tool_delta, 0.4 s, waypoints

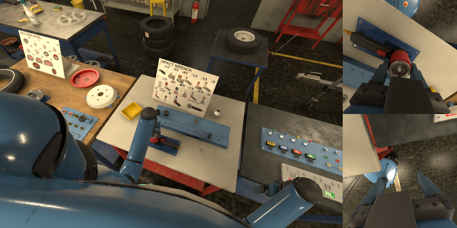R 446 748 52, 0 100 0, 94 0 -34, 94. L -101 791 373, 0 100 0, -100 0 4, 59. Base. Camera 1724, 1 83 55, 100 -1 0

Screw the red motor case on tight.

R500500500500500500500 L500500499500500499515 B500500500
